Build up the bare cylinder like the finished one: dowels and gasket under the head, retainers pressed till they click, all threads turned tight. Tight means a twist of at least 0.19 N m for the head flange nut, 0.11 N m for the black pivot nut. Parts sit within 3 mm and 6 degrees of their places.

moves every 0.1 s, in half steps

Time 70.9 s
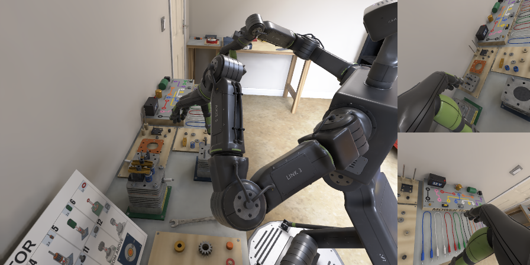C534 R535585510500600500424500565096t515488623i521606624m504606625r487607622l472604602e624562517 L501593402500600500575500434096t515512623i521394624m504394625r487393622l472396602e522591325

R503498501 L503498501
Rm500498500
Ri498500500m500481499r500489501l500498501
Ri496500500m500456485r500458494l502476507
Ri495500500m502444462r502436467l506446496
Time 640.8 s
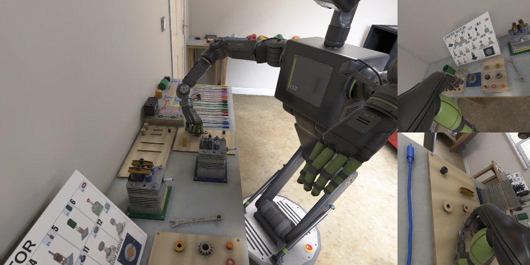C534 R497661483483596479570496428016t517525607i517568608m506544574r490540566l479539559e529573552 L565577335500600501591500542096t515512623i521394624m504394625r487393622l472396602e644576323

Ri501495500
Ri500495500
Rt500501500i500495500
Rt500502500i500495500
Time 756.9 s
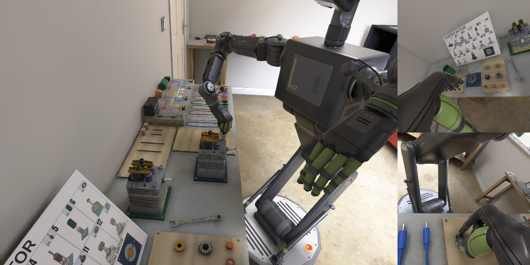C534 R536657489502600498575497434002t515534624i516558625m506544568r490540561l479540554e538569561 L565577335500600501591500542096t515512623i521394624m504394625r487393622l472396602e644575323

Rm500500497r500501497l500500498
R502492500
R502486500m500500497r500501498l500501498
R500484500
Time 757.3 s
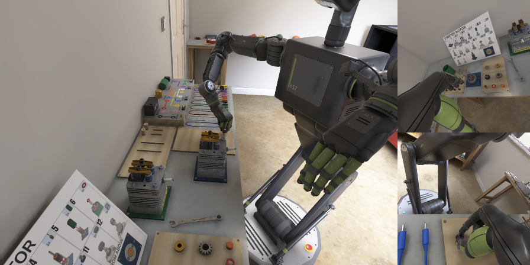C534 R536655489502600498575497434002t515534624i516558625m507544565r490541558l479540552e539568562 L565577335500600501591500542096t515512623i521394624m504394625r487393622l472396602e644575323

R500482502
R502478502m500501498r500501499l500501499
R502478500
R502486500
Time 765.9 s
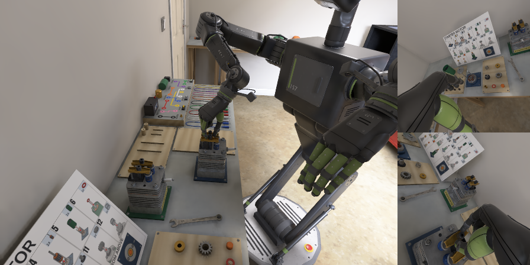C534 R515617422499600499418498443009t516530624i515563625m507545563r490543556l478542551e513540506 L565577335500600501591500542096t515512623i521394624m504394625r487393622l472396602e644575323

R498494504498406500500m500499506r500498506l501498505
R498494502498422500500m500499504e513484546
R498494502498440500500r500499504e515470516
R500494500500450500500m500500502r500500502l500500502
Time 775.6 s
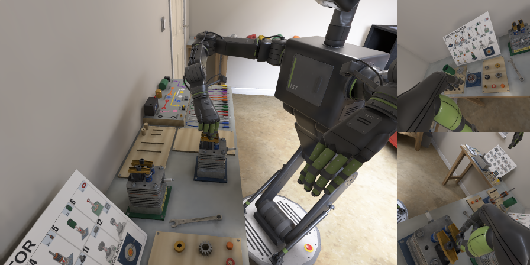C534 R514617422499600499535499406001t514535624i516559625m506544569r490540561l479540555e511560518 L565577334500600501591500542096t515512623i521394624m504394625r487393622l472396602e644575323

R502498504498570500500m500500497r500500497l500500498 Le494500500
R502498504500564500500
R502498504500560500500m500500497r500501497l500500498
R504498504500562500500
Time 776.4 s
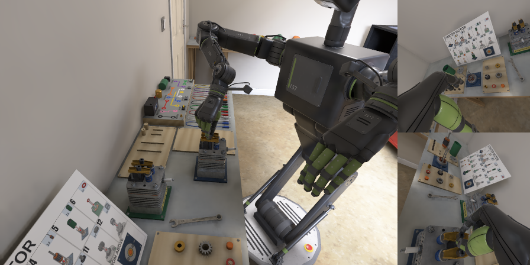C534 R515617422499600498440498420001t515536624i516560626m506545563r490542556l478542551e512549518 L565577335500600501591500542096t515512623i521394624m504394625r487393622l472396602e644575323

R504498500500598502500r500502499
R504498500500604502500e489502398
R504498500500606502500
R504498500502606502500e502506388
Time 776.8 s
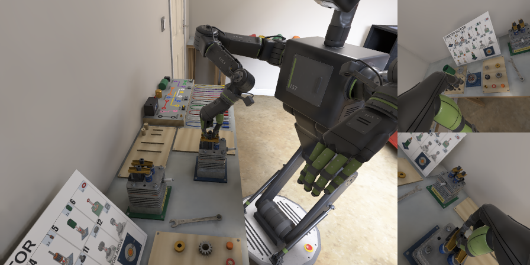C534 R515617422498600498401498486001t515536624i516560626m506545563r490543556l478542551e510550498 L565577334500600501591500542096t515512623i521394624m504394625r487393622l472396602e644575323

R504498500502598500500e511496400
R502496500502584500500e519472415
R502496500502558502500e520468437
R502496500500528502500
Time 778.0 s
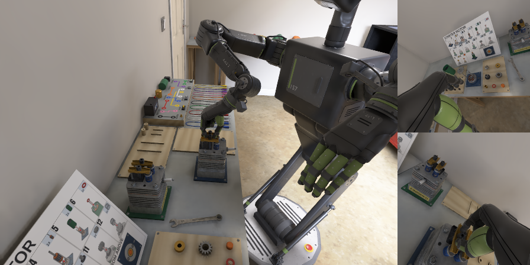C534 R515617422498600499400498506006t515533624i516563626m506545563r490543556l478542551e513544486 L565577334500600501591500542096t515512623i521394624m504394625r487393622l472396602e644575323

R500498506500404500500e493488588
R500496506500398500500t500498500m500500501r500499501l500500501
R500496504500396500500m500500502r500498504
R500496504500398500500i500499500m500499507l501498505e509500594
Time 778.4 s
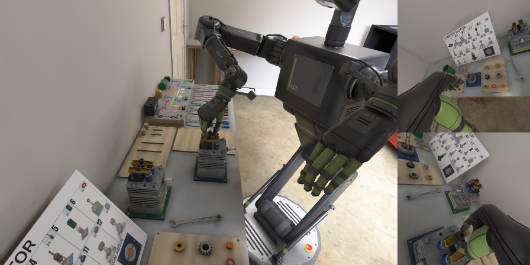C534 R515617422499600499424498435009t515530624i516565625m506544564r490542558l478542552e512543507 L565577335500600501591500542096t515512623i521394624m504394625r487393622l472396602e644575323

R500494504500402500500m500499505r500499506l500499503e516482572
R500494502500420500500m500498505
R498494502500436500500m500499504l501498503e511480522
R498496502500444498500r500500502l501498503
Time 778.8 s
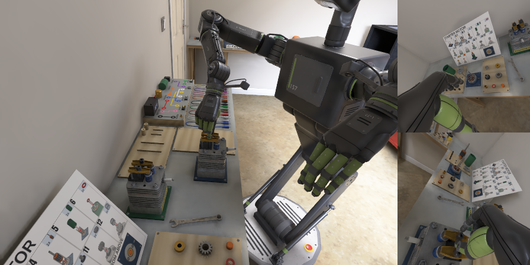C534 R515616423499600499472499404008t515530624i516564625m506542571r490541563l479539557e515539517 L565577334500600501591500542096t515512623i521394624m504394625r487393622l472396602e644575323

R498496502498446498500r500500502
R498498502498448500500m500501502r500500502l500500502e494530510
R500500502500448502500r500500502e486562512
R502502502500446500500e484578511
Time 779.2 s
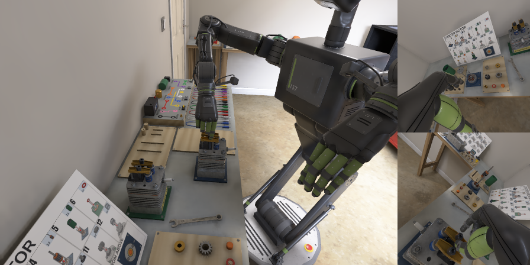C534 R514616422499600499510499401008t515530624i516564625m507543573r490541565l479539559e514544519 L565577334500600501591500542096t515512623i521394624m504394625r487393622l472396602e644575323

R502500502500440500500m500501501r500499501e484586499
R500502504502426500500e483592477
R500502504502412500500 Le498500500
R502502500500402500500
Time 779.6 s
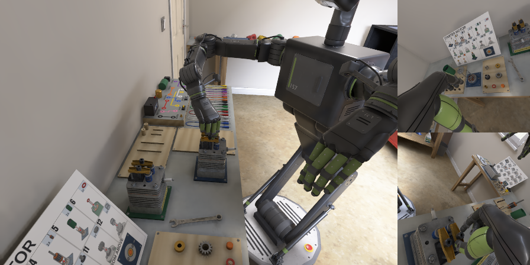C534 R514617422500600500563499423009t515530624i516564625m507544574r490540566l479539559e510562515 L565577335500600501591500542096t515512623i521394624m504394625r487393622l472396602e644575323

R502500500498400500500
R502498500498410500500
R502498502500426502500e498498424
R500498502502456502500
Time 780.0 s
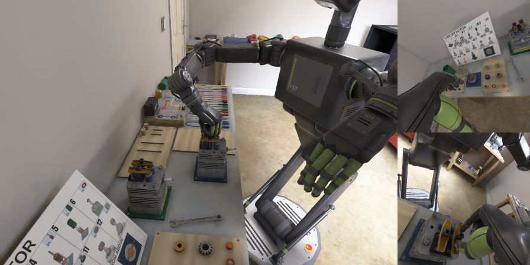C534 R514617422501600499596499473009t515530624i516564625m507544574r490540566l479539559e509566498 L565577334500600501591500542096t515512623i521394624m504394625r487393622l472396602e644575323

R500498504500484500500
hold
R500498504500500502500
hold
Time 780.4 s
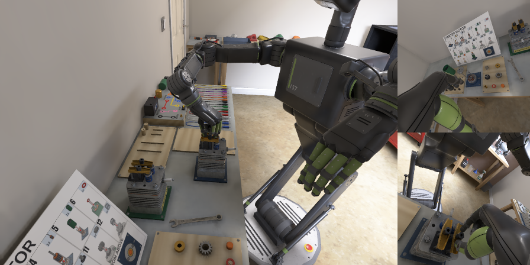C534 R514617422500600499597500476009t515530624i516564625m507544574r490540566l479539559e509565496 L565577335500600501591500542096t515512623i521394624m504394625r487393622l472396602e644575323

Rt500505500i500496500
R500498502500504500500
R500498504500508500500t500505500i500496500
Rt500505500i500495500
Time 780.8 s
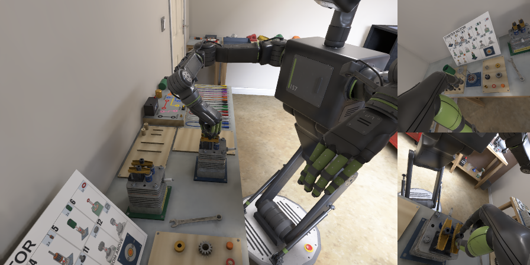C534 R514617422500600500596500473004t515534625i516561626m507544574r490540566l479539559e509565497 L565577334500600501591500542096t515512623i521394624m504394625r487393622l472396602e644575323

R502498504500506500500t500504499i500496499
R502498504500526500500t501509497i501491497m500500497r500500498l500501498
R500500504500552500500t502514494i502486494r500500497l501500497
R500500504498578500500i502487495m500500497l501501497e502492570
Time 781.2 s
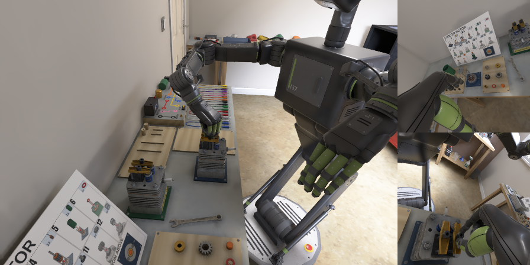C534 R514617422500600500585500448001t514535624i516559625m507544572r490540564l479539557e509565503 L565577334500600501591500542096t515512623i521394624m504394625r487393622l472396602e644575323

R502498504498594502500t503515495i503486495m500500497r500500497l501501497
R502498506498594502500i502487496m500500497r500500497
R502498504498588500500m500500497l500500498e512466556
R502498504498582500500i502486495m500500497r500500497l500500498e511452538
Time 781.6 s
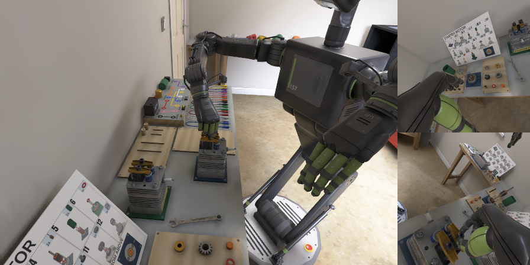C534 R514617422499600499533500406001t514536624i516559625m507544568r490540561l479540554e511560518 L565577335500600501591500542096t515512623i521394624m504394625r487393622l472396602e644575323

R502498504498574500500
R504500502498566500500m500500497r500501497l500501498
R504500504500566500500e504482502
R504498504500568500500t504514495m500500497r500501498l500501498e500500494
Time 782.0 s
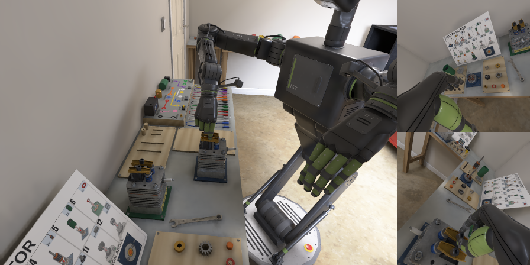C534 R514617422499600499483499402001t513536624i517559625m507544565r490541558l479541552e513553522 L565577334500600501591500542096t515512623i521394624m504394625r487393622l472396602e644575323

R504500504500570500500
R504500502500576502500
R504498502500586502500t505513496m500501499r499501499l500501500
R504498500500594502500
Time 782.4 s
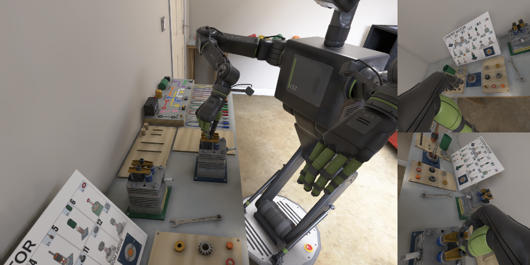C534 R515617422499600498430498429001t514536624i517560625m507545563r490541557l478542551e511554516 L565577335500600501591500542096t515512623i521394624m504394625r487393622l472396602e644575323

R504500500500600502500e487504402
R504498500500604502500t505514496r500502499
R502498500500606502500e500506386
R504498500502602500500e510482390
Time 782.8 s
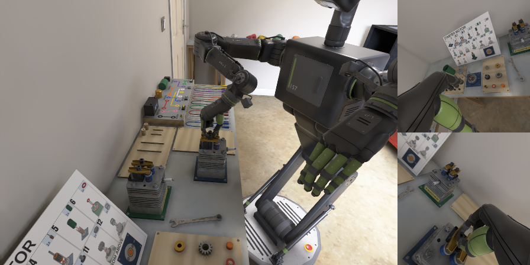C534 R515617422498600498400498498001t514536624i517560625m507545563r490543556l478542551e509556496 L565577334500600501591500542096t515512623i521394624m504394625r487393622l472396602e644575323

R504498500502588500500e519458403
R502498500502568502500e522452425
R502496500500540502500
hold
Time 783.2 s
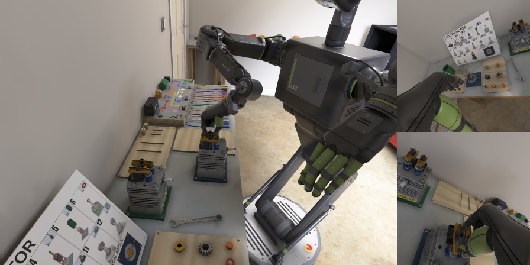C534 R515617422497600499408498538001t514536624i516560625m507545563r490543556l478542551e513548481 L565577334500600501591500542096t515512623i521394624m504394625r487393622l472396602e644575323

Rt506513495
hold
R502498500502498500500t504509497i501490497
R502498500502492500500t500503499i500497499
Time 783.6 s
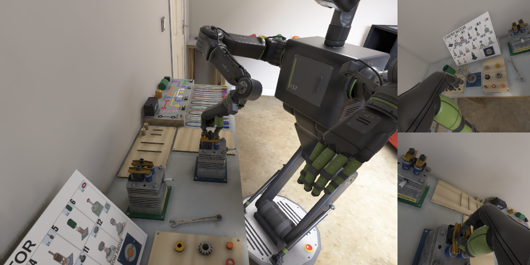C534 R515617422497600500407498538002t515536624i516560626m507545563r490543556l478542551e513548481 L565577335500600501591500542096t515512623i521394624m504394625r487393622l472396602e644575323

R500496500502482500500t499499500i500501500
R500498500500462500500t499497500i500503500e497486526
R500498502500440500500t500496500i500503500
R500498506502420500500t500497500
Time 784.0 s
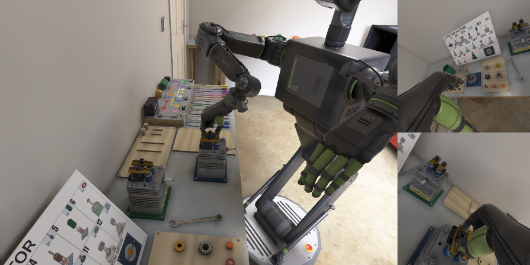C534 R515617422498600499400498503007t514533624i516564626m507545563r490543556l478542551e512546487 L565577334500600501591500542096t515512623i521394624m504394625r487393622l472396602e644575323

R500496506502404500500t500497500m500500501e493490590
R500496506500398498500t500498500i499499500m500499505r500499502l500500503
R500496504500396498500i499499500m500498507r500498506l501498505e503498606
R500494504500398500500m500499504r500498504l501498506
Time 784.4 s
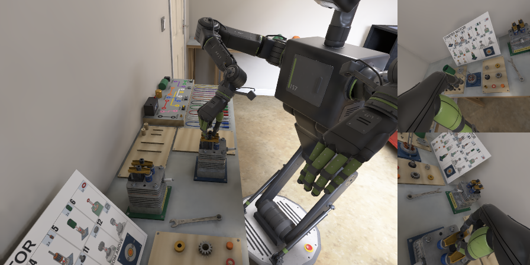C534 R515617422498600499425498433008t514531624i515564626m507544568r490542560l478541555e511545507 L565577335500600501591500542096t515512623i521394624m504394625r487393622l472396602e644575323

R500494502500402500500m500498504r500498506l500499503e514484572
R498494502500418498500m499499504r500499505l500500502
R498494502498436498500l500500502e511480522
R500496502498444500500
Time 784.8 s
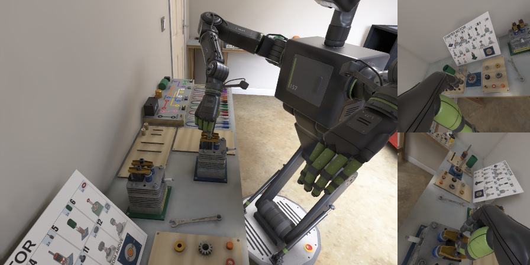C534 R515616422499600499474499403008t514531624i515564626m506542572r490540565l478540558e514541518 L565577334500600501591500542096t515512623i521394624m504394625r487393622l472396602e644575323

R498496502500444500500m500501502r500500501
R498498502500446500500l500499501e492538508
R500500502500446500500e486572512
R502502504500444500500e486580506
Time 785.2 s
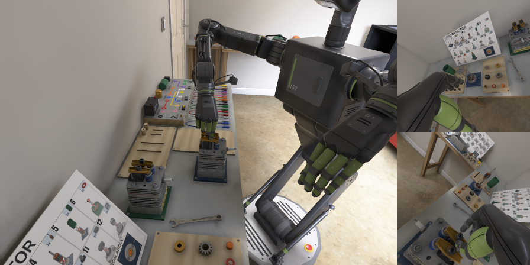C534 R514616422499600499514499401008t514531624i515564626m506543574r490540566l478539559e513548520 L565577334500600501591500542096t515512623i521394624m504394625r487393622l472396602e644575323

R502500502500434500500l501500500e486590488
R500502502500418500500e485584466
R500504502500406500500
R500500500500400502500
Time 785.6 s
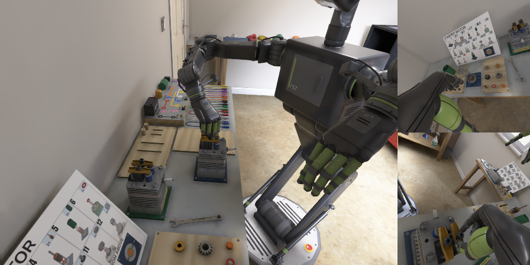C534 R514617422500600499569499428008t514531624i515564626m506543574r490540566l479539559e510564514 L565577335500600501591500542096t515512623i521394624m504394625r487393622l472396602e644575323

R502500500500402502500
R502498500500416500500
R500498502500438500500e500500438
R500498504502468500500
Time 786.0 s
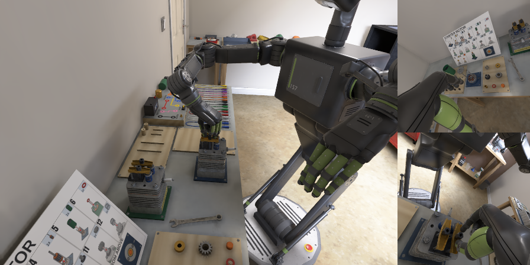C534 R514617422501600499597499475008t514531624i515564626m506543574r490540566l479539559e509567498 L565577334500600501591500542096t515512623i521394624m504394625r487393622l472396602e644575323

hold
hold
R502498504500500502500
hold
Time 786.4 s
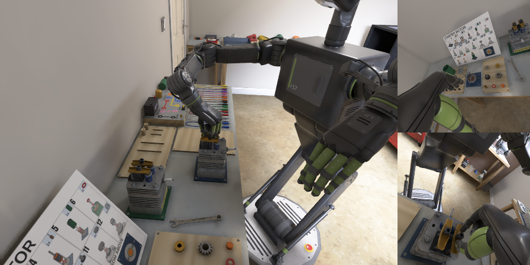C534 R514617422500600500597500477008t514531624i515564626m506543574r490540566l479539559e509566496 L565577335500600501591500542096t515512623i521394624m504394625r487393622l472396602e644575323

hold
R500500502498510500500t501504501i501494500
R500500502498516500500
R500500504498512500500t501504500i501493500
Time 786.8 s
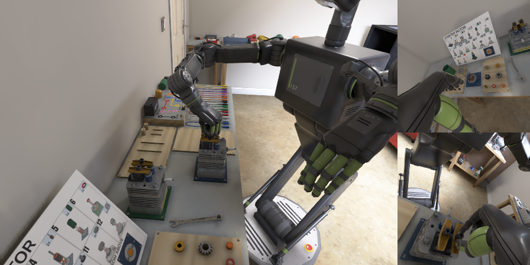C534 R514617422500600499595500470004t515533625i516560626m506543574r490540566l479539559e509567498 L565577334500600501591500542096t515512623i521394624m504394625r487393622l472396602e644575323

R502498504500508500500t500506499i500498499
R502498504500528500500t500504499i500495499
R500500504500554500500t501509497i501490496m500500499r500500499l500500499e502496552
R500500504498578500500t502514495i502484494m500500497r500500497l500500497 Le494502500
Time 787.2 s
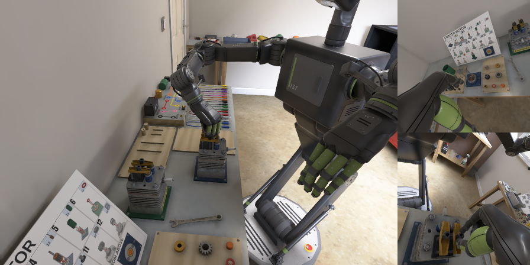C534 R514617422500600499583500443002t514535624i516559626m506543574r490540565l479539559e509566504 L565577334500600501591500542096t515512623i521394624m504394625r487393622l472396602e645574323

R500498504498594500500t503515495i503483494e509482582
R502498504498594500500m500500497r500500497
R502498504498586500500m500500497r500500497l501501498e512458552
R502498504498580500500m500500497l501501498
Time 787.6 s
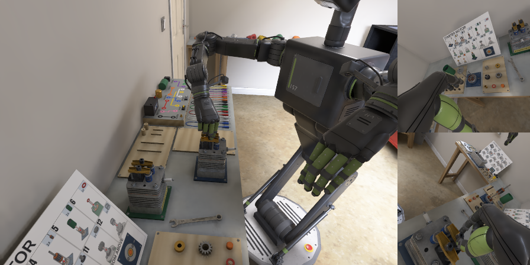C534 R514617422499600498529499404001t514535624i516559626m506544570r490540561l479540555e511560519 L565577334500600501591500542096t515512623i521394624m504394625r487393622l472396602e644575323

R502498504498570500500t503515495m500500497r500500497l501501498
R502498504500566500500m500500497r500500497l500500498e506458508
R502500504500566500500
R504500504500568500500t504515495m500500497r500501498l500500498
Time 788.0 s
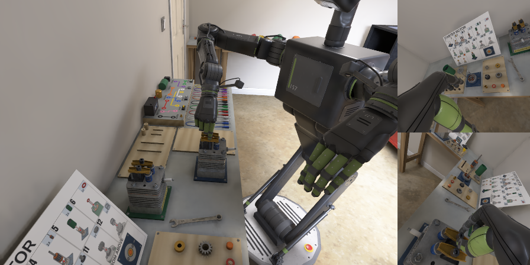C534 R514617422499600498479498402001t513535624i516559626m506544566r490540559l479540553e513552522 L565577334500600501591500542096t515512623i521394624m504394625r487393622l472396602e644575323

R504498504500568500500
R502498502500572500500e491502468
R504500502500586500500m500501498r499501499l500501499
R504498502500596502500e486500422
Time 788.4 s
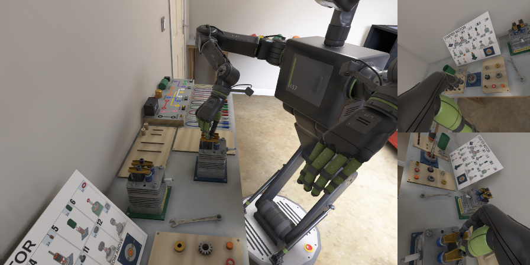C534 R514617422499600498428498431001t514535624i516559626m506544564r490541557l478541552e511553516 L565577335500600501591500542096t515512623i521394624m504394625r487393622l472396602e644575323

R504498500500602502500
R504498500500604502500r500501499e494504388
R504498500502604502500
R504498500502600500500e511494392
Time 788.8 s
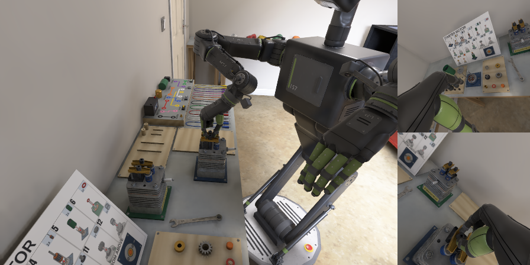C534 R515617422498600498400498500002t514535624i516559626m506545563r490542556l478542551e510554495 L565577334500600501591500542096t515512623i521394624m504394625r487393622l472396602e644575323

R504498500502586500500e519464407
R504496500502564502500e522454429
R504496500500536502500
hold
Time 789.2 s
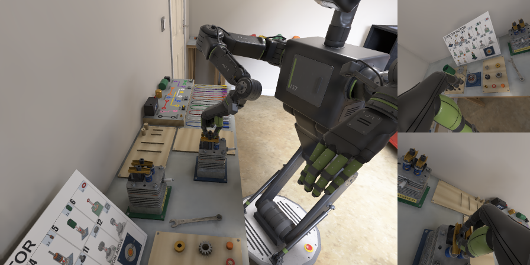C534 R515617422497600499408498539001t514536624i516559626m506545563r490542556l478542551e513547481 L565577334500600501591500542096t515512623i521394624m504394625r487393622l472396602e644575323

Rt505514496r500501499
hold
R502496500502496500500t503509497i501489496
R502498500502492500500t500502499i500497499r500499500
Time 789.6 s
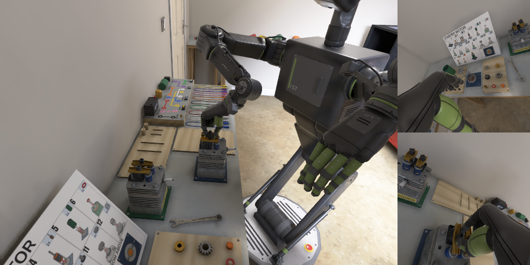C534 R515617422497600500407498537002t514535624i516559626m506545563r490543556l478542551e513547481 L565577334500600501591500542096t515512623i521394624m504394625r487393622l472396602e644575323

R502498500500482500500t499498500i500501500
R502496502500460500500t499496500i500503500e497486528
R500498502500438500500t500494500i500505499m500500501r500500501l500500501
R500498504500416500500t501496500m500500502r500498503l500500503
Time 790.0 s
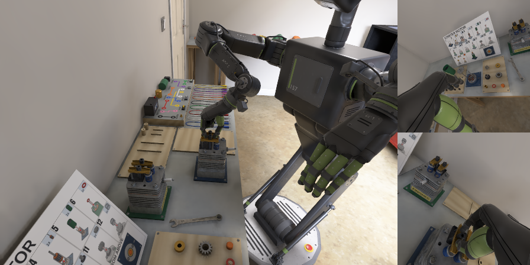C534 R515617422498600499400498502009t514531624i516564626m507545564r490542557l478541552e512545487 L565577334500600501591500542096t515512623i521394624m504394625r487393622l472396602e644575323

R500498506502402500500m500499507r500499506l500499503e493490592
R500496506502398500500i499500500m500499504r500499504l501498505
R500494504500398500500i500499500m500497505r500500503l500499503e505496600
R500494502500398500500i500498500m500499504r500500502l500500503
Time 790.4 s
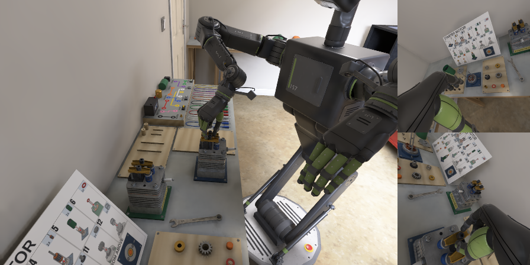C534 R515617422498600499427498432009t514530624i515565625m507542570r490540562l478540556e512544508 L565577335500600501591500542096t515512623i521394624m504394625r487393622l472396602e644575323

R498494502500404500500r500500502l500500502e514484570
R498494502498422500500r500500502
R498494502498438500500m500501502r500500502e511478522
R498496502500446500500r500500502l500500501
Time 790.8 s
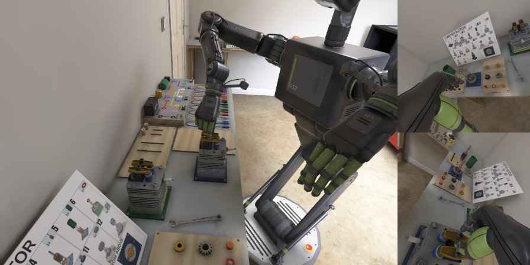C534 R515616422499600498474498404009t515530624i515564625m507543573r490540564l478540558e514540518 L565577334500600501591500542096t515512623i521394624m504394625r487393622l472396602e644575323

R498496502500448500500r500500502
R498498502500446500500m499501501e492536510
R498500502500446500500l501499501e486568514
R500502504500446500500m500500501e486578510
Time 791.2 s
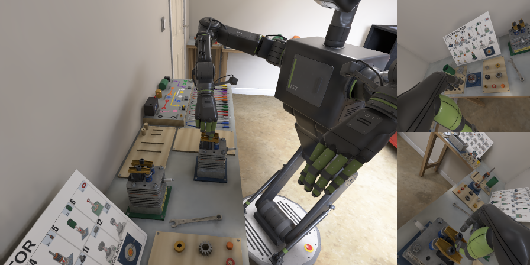C534 R514616422499600498513499401009t515530624i515564625m506544574r490540566l479539559e513546520 L565577334500600501591500542096t515512623i521394624m504394625r487393622l472396602e644575323

R502500502500440500500e486584494
R502500502500424502500e485586474
R502504502500410502500
R500502502500402500500
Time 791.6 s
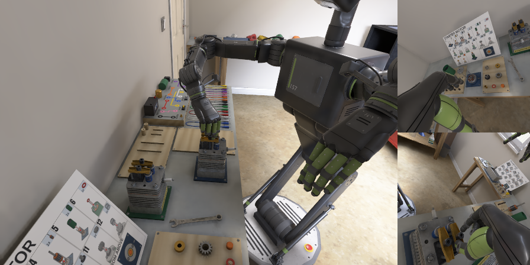C534 R514617422500600498566499425009t515530624i515564625m507543575r490540566l479539560e510563515 L565577335500600501591500542096t515512623i521394624m504394625r487393622l472396602e644575323

R500500500502400500500
R502500500500412500500
R502498502500430502500e500500432
R500498504500462502500 Le498502500
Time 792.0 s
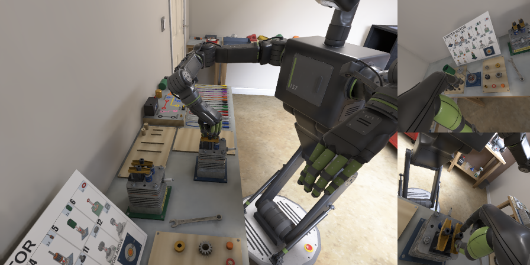C534 R514617422501600499597499475009t515530624i515564625m507543575r490540566l479539560e509566498 L565577334500600501591500542096t515512623i521394624m504394625r487393622l472396602e645575323

R500498504
hold
hold
hold
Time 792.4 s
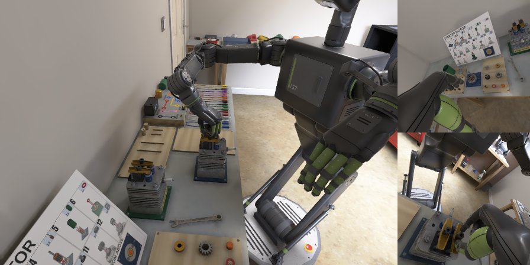C534 R514617422500600499597499476009t515530624i515564625m507543575r490540566l479539560e509567497 L565577335500600501591500542096t515512623i521394624m504394625r487393622l472396602e644575323

Ri500499500
R502498502500504500500t500504500i500495500
R502498502500508500500
R500498504500508500500t500504500i500495500
